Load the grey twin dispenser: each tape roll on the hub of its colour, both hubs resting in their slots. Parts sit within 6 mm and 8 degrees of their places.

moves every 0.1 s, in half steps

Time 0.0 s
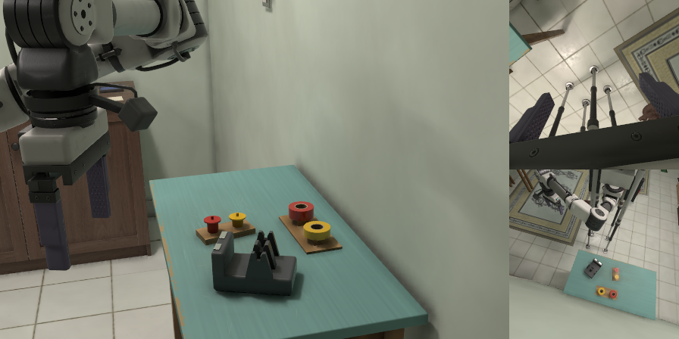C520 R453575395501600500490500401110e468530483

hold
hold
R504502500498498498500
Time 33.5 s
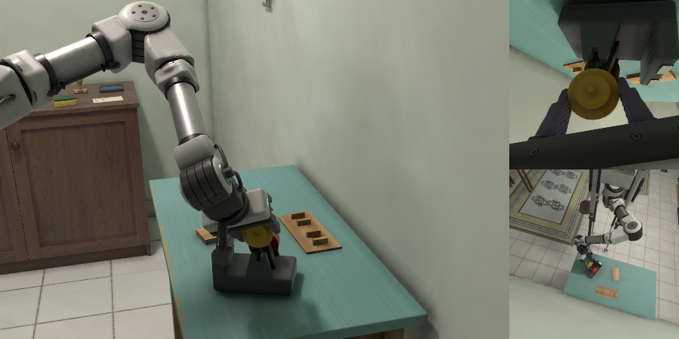C520 R499625501533567566406530517056e449538532

hold
R502504504500498500500
R504508506500496500500
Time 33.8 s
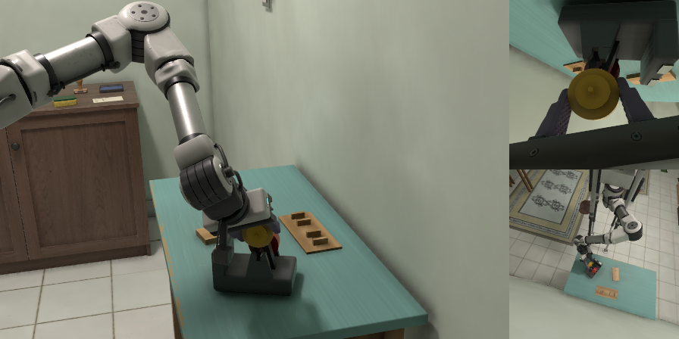C520 R499625501533567567406530517056e449538532

R504512506
R502514504
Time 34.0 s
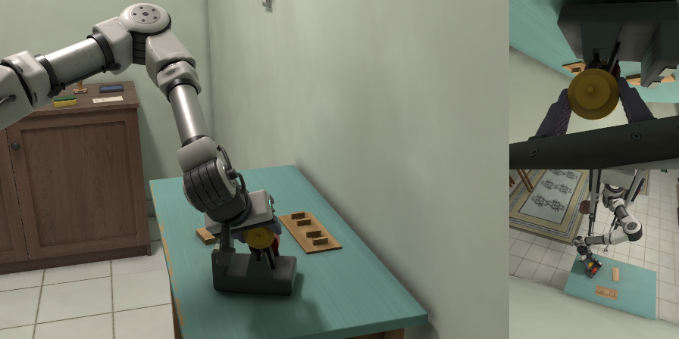C520 R500626502532567567406530515056e449539532

R500516504
R500520504
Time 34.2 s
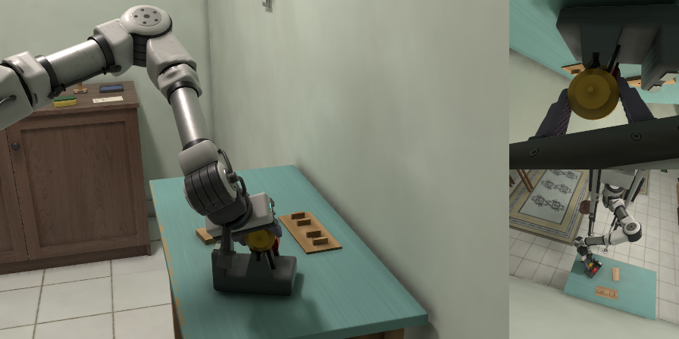C520 R500628502532567567406530515056e449540532

R500524502
R500528498
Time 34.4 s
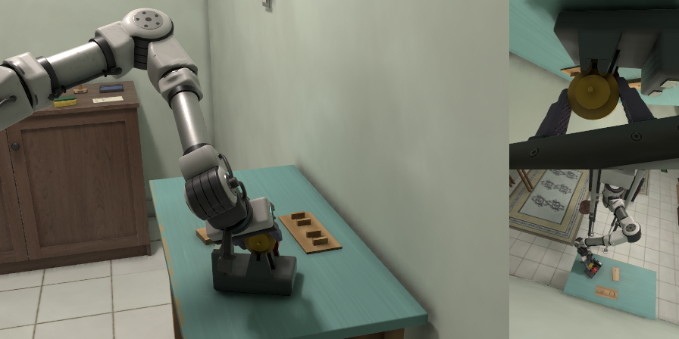C520 R500630502532567567406530515056e450542532

R500528496
R500528498
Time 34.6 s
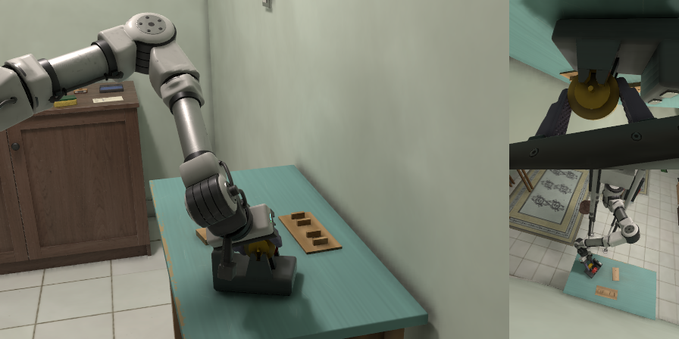C520 R500633502532567567406530515056e451544532

R500524500
R500518500
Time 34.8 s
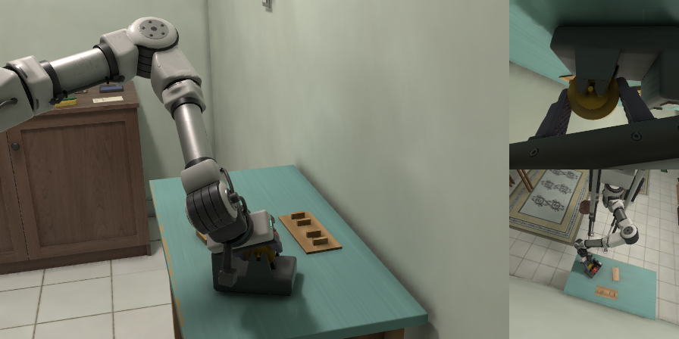C520 R500636502532567567406530515056e452546531

R500510498
hold
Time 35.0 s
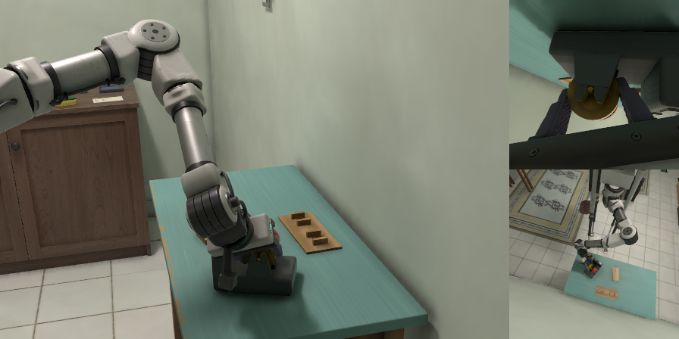C520 R500637502532567567406530515056e452547531

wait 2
R500500502500500500512
hold
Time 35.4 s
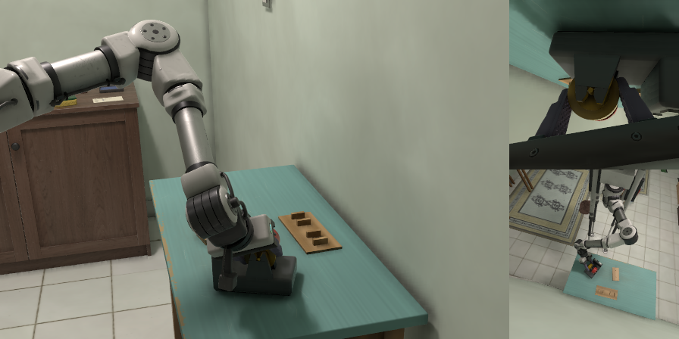C520 R500637502532567567406530515056e452547531

hold
hold
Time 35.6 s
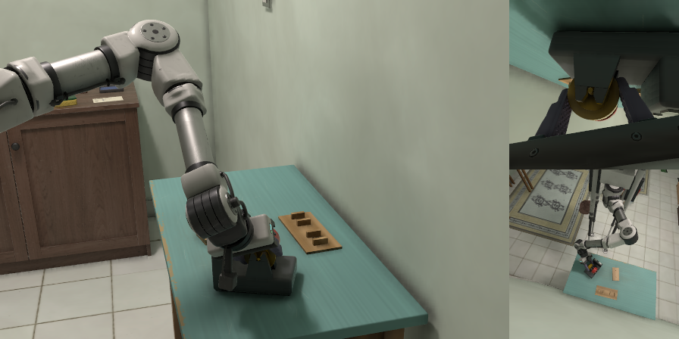C520 R500637502532567567406530515058e452547531

hold
hold
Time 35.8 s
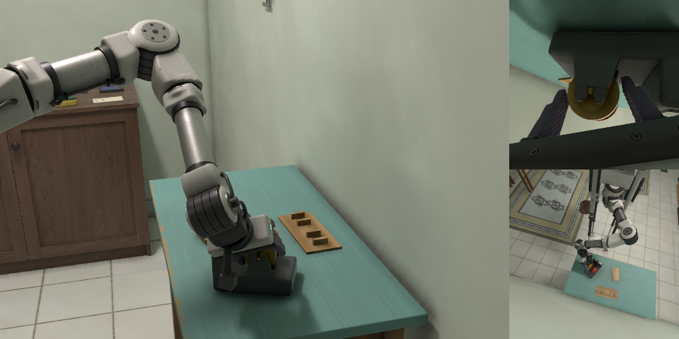C520 R500637502532567567406530515068e452547531

R495492490
R488476475
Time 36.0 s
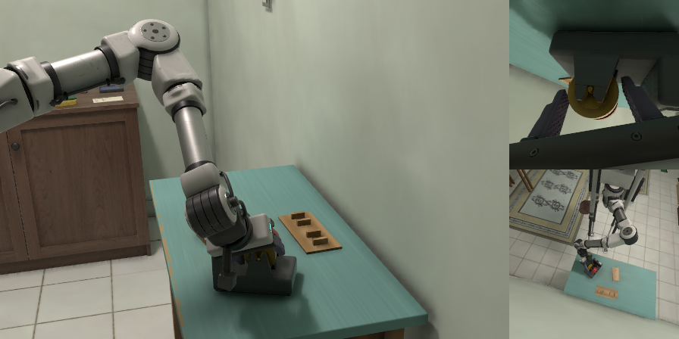C520 R499636501532567567406530515068e452546531

R481456461
R477438453
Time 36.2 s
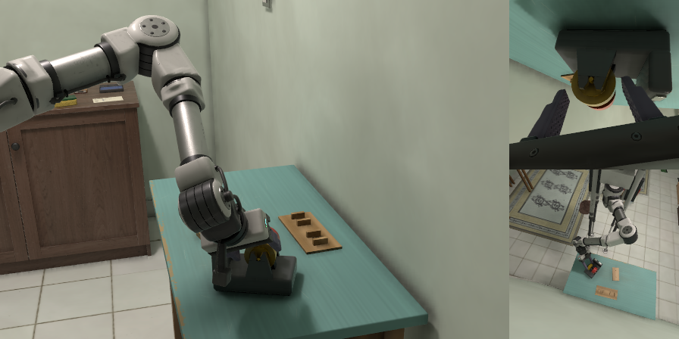C520 R497631497532567567406530515068e453544530

R477434455e501470490
R482438463e499474492
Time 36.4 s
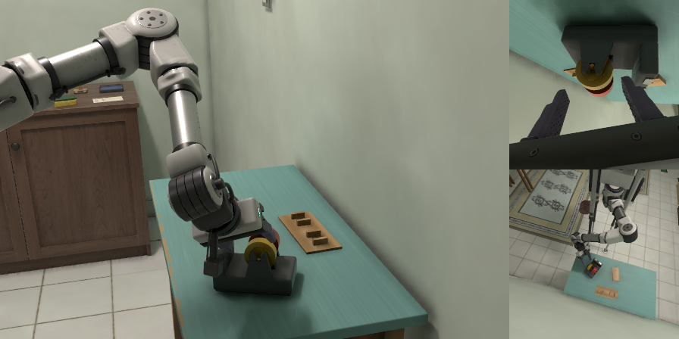C520 R495624492533567567406530516068e453541528

R488456477
hold
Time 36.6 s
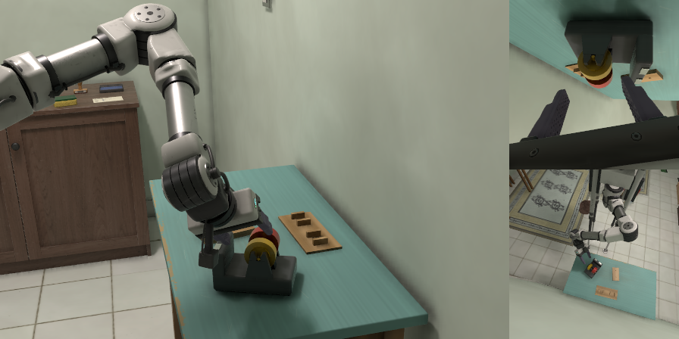C520 R494620490533567567406530516068e453539528

R498496498
hold
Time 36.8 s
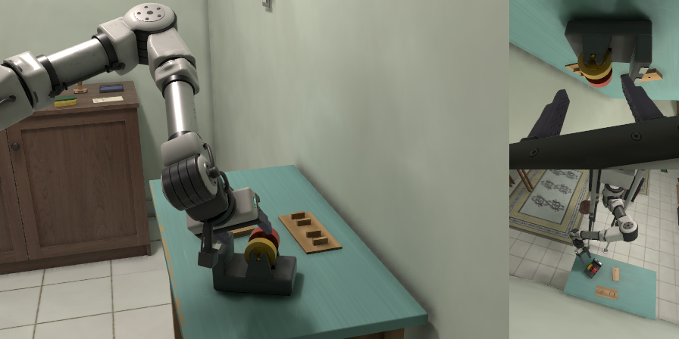C520 R494620490532567567406530515068e453539527

hold
hold
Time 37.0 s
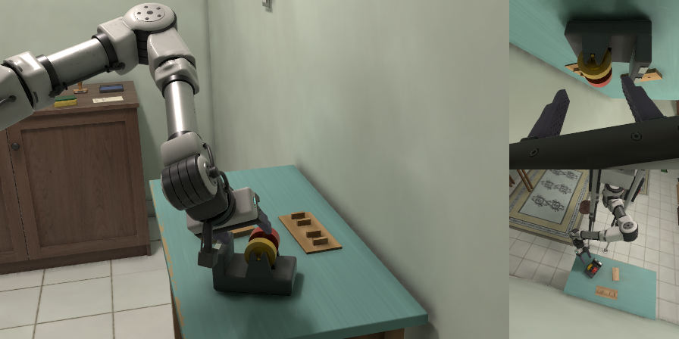C520 R494620490532567567406530515068e453539527

hold
hold
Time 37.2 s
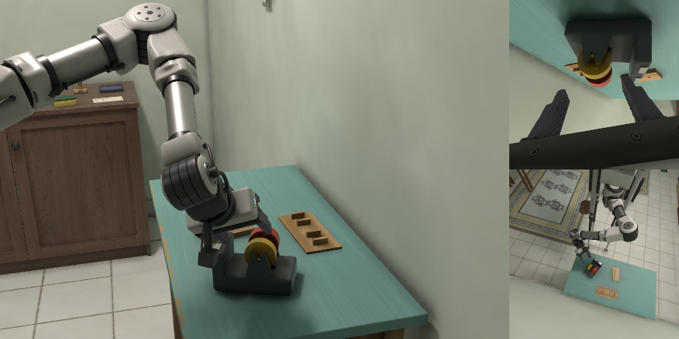C520 R494620490532567567406530515068e453539527

hold
hold
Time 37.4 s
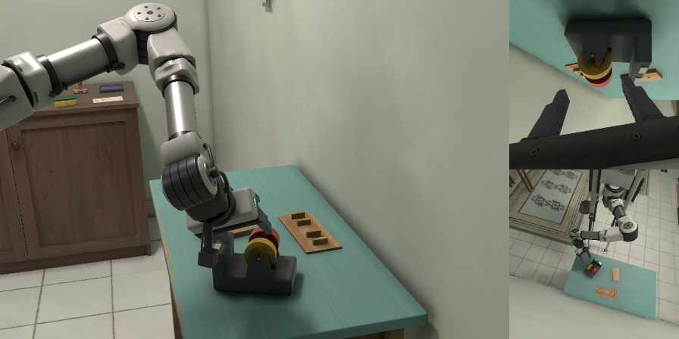C520 R494620490532567567406530515068e453539527

done
